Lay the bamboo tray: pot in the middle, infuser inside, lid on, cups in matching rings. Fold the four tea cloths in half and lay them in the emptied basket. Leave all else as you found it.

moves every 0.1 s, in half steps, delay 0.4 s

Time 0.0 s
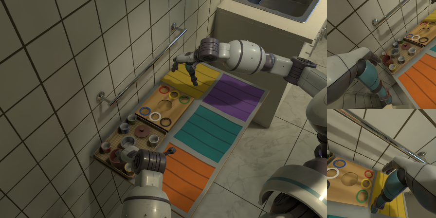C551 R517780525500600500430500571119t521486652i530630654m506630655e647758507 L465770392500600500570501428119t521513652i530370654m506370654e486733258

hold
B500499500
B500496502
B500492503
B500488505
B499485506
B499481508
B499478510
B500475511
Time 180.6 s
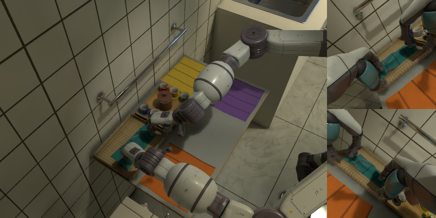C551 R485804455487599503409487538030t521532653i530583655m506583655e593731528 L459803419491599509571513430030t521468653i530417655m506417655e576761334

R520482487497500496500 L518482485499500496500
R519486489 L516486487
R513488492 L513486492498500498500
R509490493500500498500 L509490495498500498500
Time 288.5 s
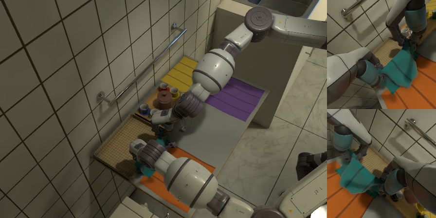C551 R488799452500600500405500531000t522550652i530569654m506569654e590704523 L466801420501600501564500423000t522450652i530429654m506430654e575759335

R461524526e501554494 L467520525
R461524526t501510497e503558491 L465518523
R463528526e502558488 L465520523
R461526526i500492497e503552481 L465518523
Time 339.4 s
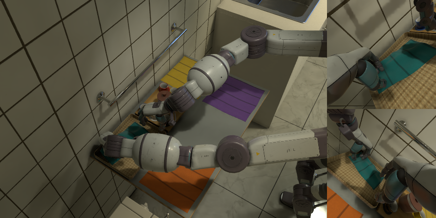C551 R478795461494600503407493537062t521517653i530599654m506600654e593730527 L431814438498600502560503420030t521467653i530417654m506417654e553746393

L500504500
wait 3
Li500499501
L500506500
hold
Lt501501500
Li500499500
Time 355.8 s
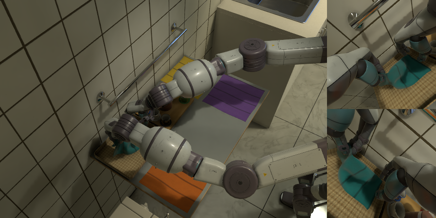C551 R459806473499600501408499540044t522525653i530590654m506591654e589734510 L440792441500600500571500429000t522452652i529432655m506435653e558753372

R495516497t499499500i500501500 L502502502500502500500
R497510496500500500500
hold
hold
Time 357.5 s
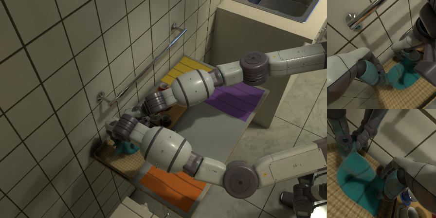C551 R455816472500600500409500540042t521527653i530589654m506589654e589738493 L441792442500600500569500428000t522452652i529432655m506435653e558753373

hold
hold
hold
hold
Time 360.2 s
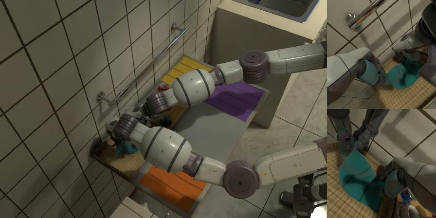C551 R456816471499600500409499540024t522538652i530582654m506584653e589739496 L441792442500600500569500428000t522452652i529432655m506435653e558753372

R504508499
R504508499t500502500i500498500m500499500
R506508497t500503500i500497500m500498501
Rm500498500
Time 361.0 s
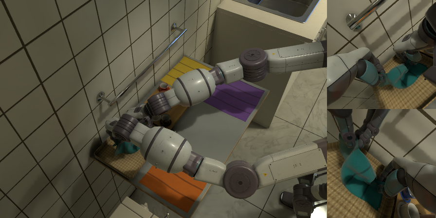C551 R458816470499600501409499540012t522546651i530577653m506579653e589739500 L441792442500600500569500428000t522452652i529432655m506435653e558753373

Ri500498500
Rt500501500
hold
Rt500502500i500498500m500499501
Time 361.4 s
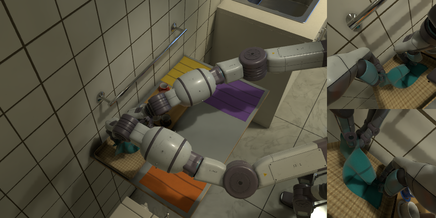C551 R458816470499600500409499540006t522548650i530574653m506576653e589739501 L441792442500600500569500428000t522452652i529432655m506435653e558753372

R502508500
hold
Rt500503500i500497500m500499500
Rt500504499i500496499m500498500
Rt500505499i500496499
Rt501506499i500495499m500497500
hold
Rt501506498
Rt501507498i500494498m500496499
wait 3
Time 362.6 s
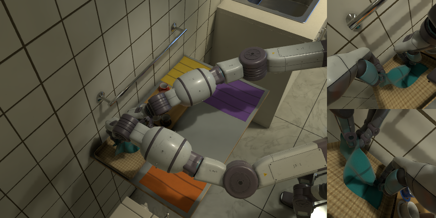C551 R458816470499600500409499540001t522550651i530571654m506573654e589739501 L441792442500600500569500428000t522452652i529432655m506435653e558753372

R502502500 L497498496
R502492500 L495496495
R502478502t500508497 L493492491
R504464499500498500500i499493498m500497499 L494486487
R506458499 L496482484
R508458497500498498500 L498482484
R511458494 L500480484
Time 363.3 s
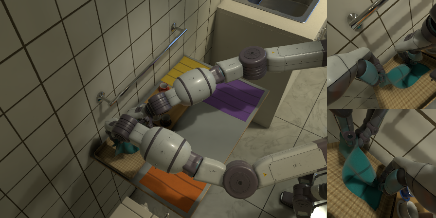C551 R459815470499600500409499540000t522550651i530571653m506571653e589739502 L440792441500600500569500428000t522451652i529432655m506435653e558753372

R511458494 L500480484
R513458494 L502478486
R517462491 L506476487
R519462491498500498500 L510474482
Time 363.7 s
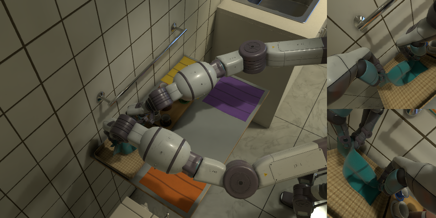C551 R460806470500600501408499539000t522550651i529570654m506570653e589735507 L440788438500600500569500428000t522451652i529432655m506435653e557751371

R520464487 L513476480
R524470484 L519480479500500498500
R528474482 L523484478
R531478479 L525484476
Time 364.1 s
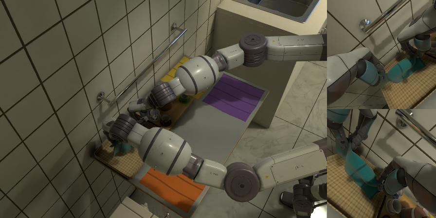C551 R463797468500600500408499539000t522550651i529570654m506570653e589730513 L440783434499600500569501428000t522451652i529432655m506435653e557750368

R531480477 L529484477e514502457
R533482477 L531486475e516502455
R533482475 L531488475e516504459
R533488477 L531492475e518506459
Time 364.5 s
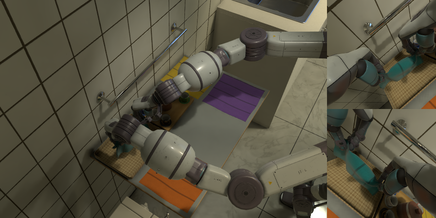C551 R469791464500600500408500539000t522550651i529570654m506570653e590727519 L445779430500600500569500428000t522451652i529432655m506435653e559750362

R533492477 L533492475
R535496477 L535498475
R537496474e503504510 L535498475
R537498474e503506508 L535498475
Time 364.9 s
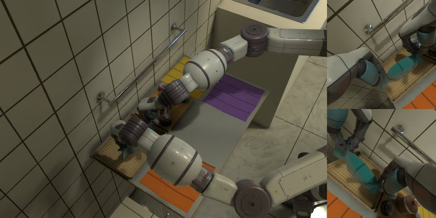C551 R476787459500600500408500539000t522550651i529570654m506570653e591724523 L451775425500600500569500428000t522451652i529432655m506435653e562751353

R535500477 L535500475
R533500477 L535500477
R531502479 L531502479
R526500482 L525500480
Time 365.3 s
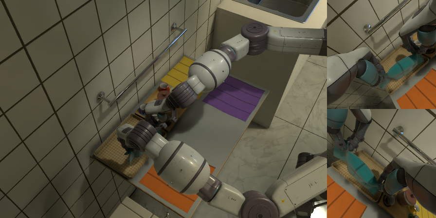C551 R484786454500600499408500539000t522550651i529570654m506570653e591724526 L459775419500600500569500428000t522451652i529432655m506435653e567752344

R520500485 L520500485
R515500490 L515500490
R509502495 L509502495
hold
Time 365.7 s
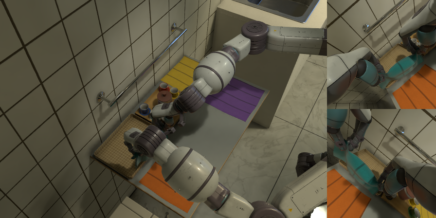C551 R491786450500600500408500539000t522550651i529570654m506570653e592725528 L466775414500600500569500428000t522451652i529432655m506435653e572754335

hold
hold
hold
hold
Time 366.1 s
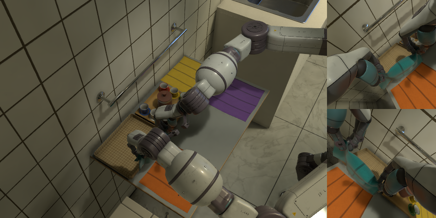C551 R494786448500600500408500539000t522550651i529570654m506570653e592725528 L469775412500600500569500428000t522451652i529432655m506435653e574754332

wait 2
R504502497 L504502497
R507508495 L507506495
R513514490 L513512492500498500500
R516520487 L517516489
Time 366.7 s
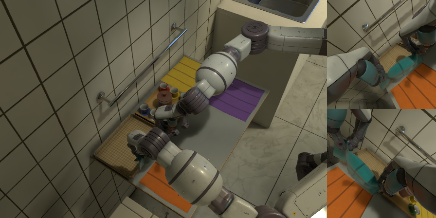C551 R494786448501600500408501539000t522550651i529570654m506570653e592725528 L469775412500600500569500428000t522451652i529432655m506435653e574754332

R514526488502500502500 L515522490502498500500
R509530493 L511524494502498500500
R500532500 L504528497
R491532507 L494526503
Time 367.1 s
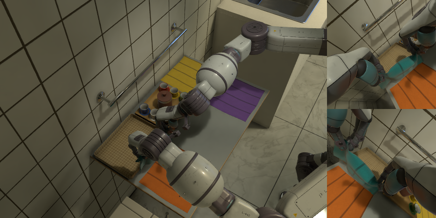C551 R495788447500600499408501539000t522550651i529570654m506570653e592725528 L470776412500600500570500428000t522451652i529432655m506435653e575754330

R485530510 L487526508
R482528513 L483526511
R480524515 L482524513
R480518515 L480520515
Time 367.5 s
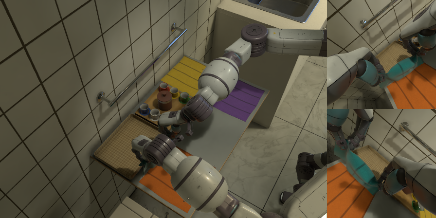C551 R497794445500600501408499539000t522550651i529570654m506570653e592728527 L473781410500600501571500429000t522451652i529432655m506435653e578756327

R480514515 L476518516
R478514515 L474518518
R478514515 L476518518
R478512515 L476518518
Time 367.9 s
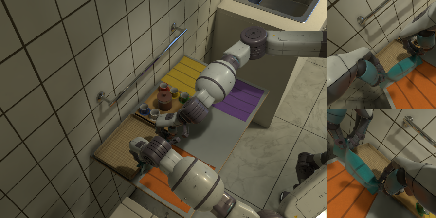C551 R494800448500600500408500539000t522550651i529570654m506570653e593731526 L469787412500600501571500429000t522451652i529432655m506435653e577759331

R478510515 L476516516
R480510515 L476516516
R480512515 L476518516
R480512515e501512494 L474518516
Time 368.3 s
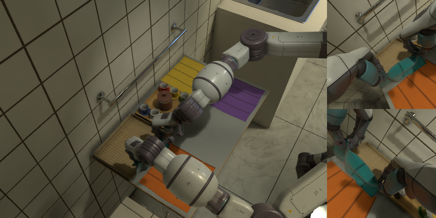C551 R489803451500600500408500539000t522550651i529570654m506570653e592732525 L464790416501600501571500429000t522451652i529432655m506435653e574760337

R480510515 L476518516
R480508513 L476518516
R480506513500500500500 L478518515
R482508513 L480516513
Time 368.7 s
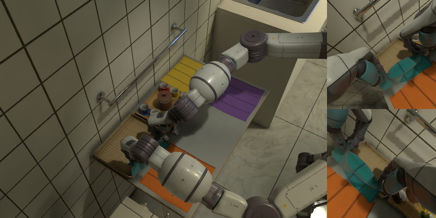C551 R484805454500600500408500539000t522550651i529570654m506570653e592733524 L459794419501600501571500429000t522451652i529432655m506435653e571761343

R486506512 L483514511
R489506508 L485510508
R493502505 L489504506
R496502503 L495502505
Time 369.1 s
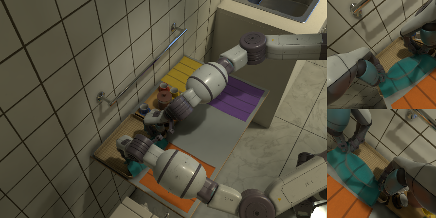C551 R480807457500600500408500539000t522550651i529570654m506570653e592735521 L454798422501600501571500429000t522452652i529432655m506435653e568761350

R498500502 L498502502
hold
hold
hold
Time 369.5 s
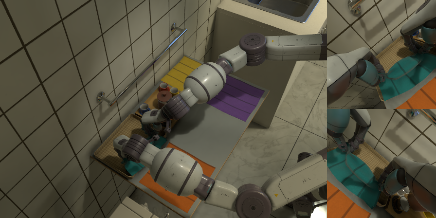C551 R477808459500600500408500539000t522550651i529570654m506570653e592735520 L450800424501600501571500429000t522452652i529432655m506435653e566761354

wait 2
R496502503 L496502501
R493504505 L492506503500498500500
R487506508 L489508508
R483506511 L487510510498498500500
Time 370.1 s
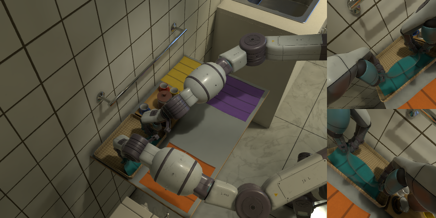C551 R477808459500600500408500539000t522550651i529570654m506570653e592735520 L450801425500600501571500429000t522452652i529432655m506435653e566761354

R482508515 L485512510
R482508515498502502500 L484514513
R482508515 L483514511500498502500
R482508515 L483512511
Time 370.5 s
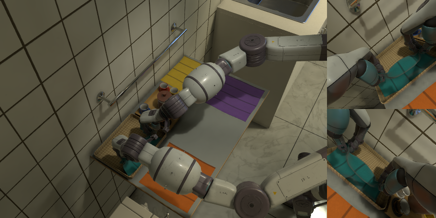C551 R475809460500600500408500539000t522550651i529570654m506570653e592736519 L448802426500600501571500430000t522452652i529432655m506435653e566761356

R482508513 L483514511
R479508511 L483514511
R482510513 L483516511498500500500
R482510515 L483516511
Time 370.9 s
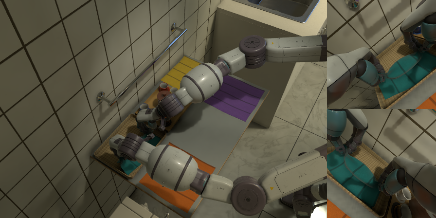C551 R471811464500600500408500540000t522550651i529570654m506570653e591736517 L445805428500600500572500431000t522452652i529432655m506435653e564761361

R482508513 L483514511
R483506511 L485512508
R485506508 L489510508
R489506508502502502500 L491508505
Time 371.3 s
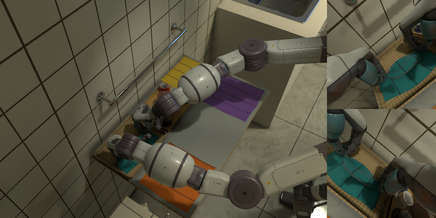C551 R467813466500600500408500540000t522550651i529570654m506570653e591737514 L441808430500600500572500431000t522452652i529432655m506435653e562760366

R493504505 L493506505
R494502503
hold
L500500500
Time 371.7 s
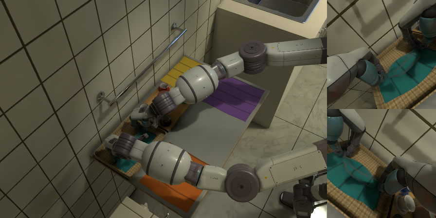C551 R463814469500600500408500540000t522550651i529570654m506570653e590738510 L438811432500600500572500431000t522452652i529432655m506435653e560759372

hold
hold
R496500503 L498500502
R495500505502500502500t500504499i500496499m500499500 L496500503502500502500t500492498i500507498m500500499
R493500507503500504500t500495501i501503500m500504501 L495500505t500500499i500499499m500495501
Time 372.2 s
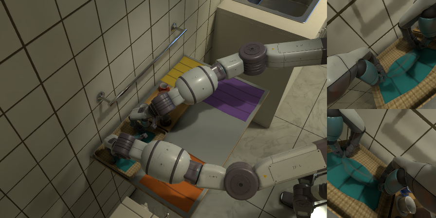C551 R462815469499600500409499541000t522550651i529570654m506570653e590738508 L437811432500600499572500431000t522452652i529432655m506435653e560758374

R491500507503500506500t499493502i501503501 L494502503502500502500t499503501i500498500
R489500508503500506500t499489502i501508501m500507501 L495500505503500504500t499507501i500494500m500492502
R491500507503500504500t500494501i500503501m500502501 L496500503t499505501i500496500m500497500
R491498507503500504500t500494500i500504500m500504500 L496498501502500502500t500506500i500494500m500495500
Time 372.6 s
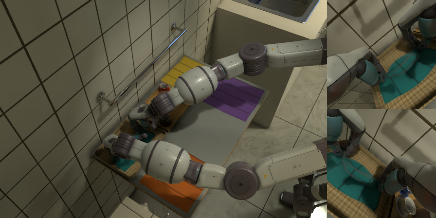C551 R462815470498600501409498540000t522550652i529570654m506570653e590738508 L437811433499600500572501431000t522451653i530432655m506434653e560758374

R491498505503500506500t500499500i499500500m500501500 L494498503503500504500t500501500i500499500m500499500
R491498507503500504500t500496500i500504500m500504500 L494500503t501503500i500496500m500496500
R491498507503500504500t500494500i500506500m500506500 L496500503502500502500i500499500m500498500
R489496508503500504500t500491500i500509500m500509500 L496496503502500502500t500505500i500495500m500495500
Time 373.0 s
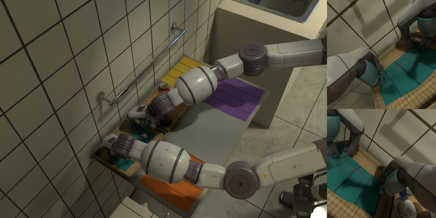C551 R459815471495600503409494540015t521540653i530576655m506576655e590738507 L436811434497600502572503431009t521457653i530427654m506427654e560759374

R491498505503500504500 L496498503t500507500i500493500m500493500
R492498503 L496498503500500502500t500509500i500491500m500492500
R492496503502500502500m500501500 L496498501
R493488505503500504500 L498488500502500502500
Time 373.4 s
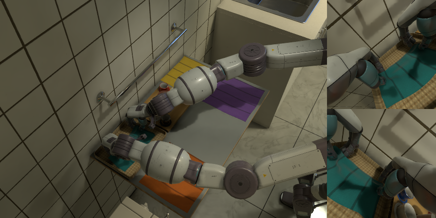C551 R457814473492600505409491540025t521535653i530581655m506581654e590738506 L435811434496600503572506431016t522460653i530424654m506424654e560759375

R495478505503500504500 L500476498t500501500e502494484
R497472507503500504500 L503470493500500502500e504492473
R502470502503500504500 L507470491500500502500
R510470497500500500500 L512478486
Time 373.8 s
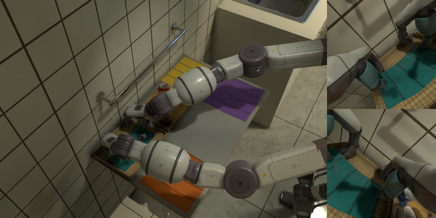C551 R455813474490599506409489540036t521530653i530586655m506586654e589738505 L434810435495600504572506431033t521469653i530415654m506415654e560759375

R517472493497500496500 L515486480500500498500
R519476491 L517490479499500496500
R521482489497500496500 L517492481
R519486491497500496500 L514498484498500498500
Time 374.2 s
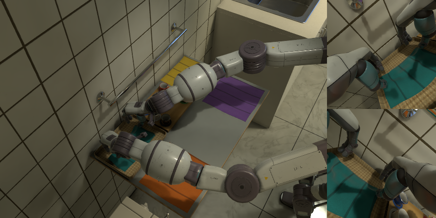C551 R455807475487599508409485540036t521530653i530586655m506586654e589735508 L435804433493600505572508431034t521469653i530415654m506415654e560757371

R513486492497500496500 L510498488498500498500
R507490495 L507498491
R506494497 L505498493500500498500
R504498497500500498500
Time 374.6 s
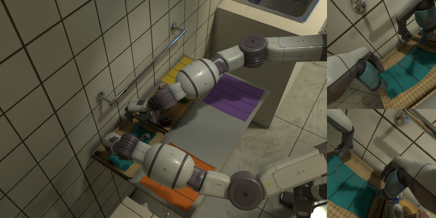C551 R459803473490599506409488540036t521530653i530586655m506586654e590732514 L438802429494600504572507431034t521469653i530415654m506415654e562759365

hold
hold
hold
L502504498t500501500i500499500m500498500
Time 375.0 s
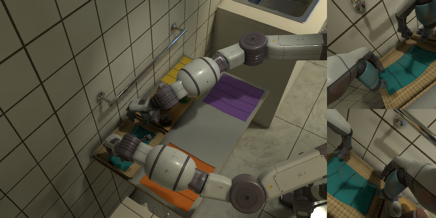C551 R461801472491599506409489540036t521530653i530586655m506586654e590731516 L440802427495600503572505431034t521469653i530415654m506415654e563759362

L504510497500498498500
L507516495499496496500i500499500
L509520495497494496500t500501500
L507524495497494496500
L506526497
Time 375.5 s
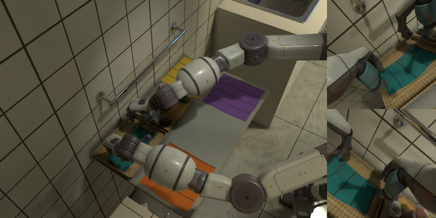C551 R461801472491599506409490540036t521530653i530586655m506586654e590730516 L440802427496600503572505431034t521469653i530415654m506415654e563759362

L504526497500498498500
L502524498
L500518500
L500514500498500500500
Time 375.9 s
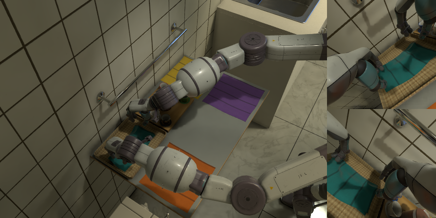C551 R461801472491599506409490540036t521530653i530586655m506586654e590731516 L442806426498600502575502434036t521470653i530414654m506413654e564761361

L500510500
L500506500
L500504500
hold
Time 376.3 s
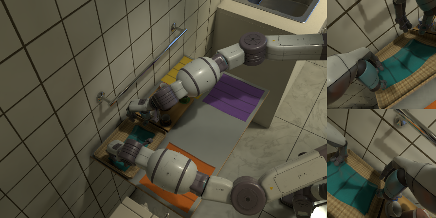C551 R461801472491599506409490540036t521530653i530586655m506586654e590730516 L442811426499600502575502434037t521470653i530414654m506413654e564762362

hold
hold
L500504500
L500506500
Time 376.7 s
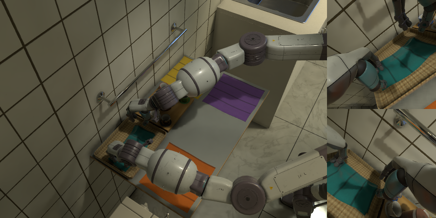C551 R461801472491599506409490540036t521530653i530586655m506586654e590730516 L442813426499600501575501434037t521470653i530414654m506413654e564763362

L500508500
L500506500
L500506500
hold
L500504500m499499501
L500506500
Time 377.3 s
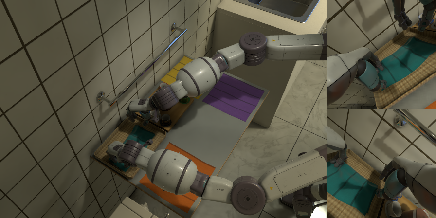C551 R461801472491599506409490540036t521530653i530586655m506586654e590731516 L442814426499600501575501434036t521470653i530414654m506413654e564763362

hold
L500506500
L500508500
Li501499500m500498501
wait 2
Lm501498501
